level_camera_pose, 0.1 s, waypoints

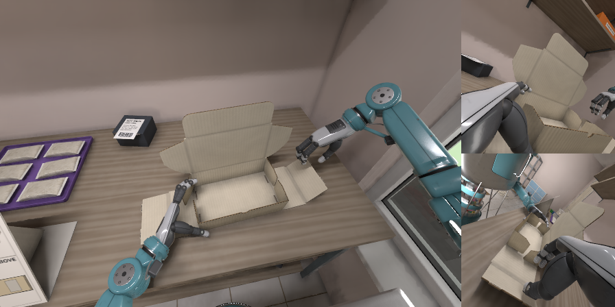R 248 441 377, -11 99 -2, -99 -11 -13, 44, tips 15 18 124, 21 77 126, 4 77 125. L -68 494 244, 90 23 36, 30 26 -92, 96, tips -21 13 113, 21 -129 107, 0 -139 103. Base. Head -11 48. Camera 557, 0 74 67, 100 0 0
R562610344489599498401489487044t500500500i500500500m500500500 L483624311590523536530526408096t500500500i500500500m500500500 B500500500 E500500

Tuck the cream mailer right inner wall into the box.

R564611345490600498401490488045t500498500 L483625311591523535530523407096t500497501m491505502
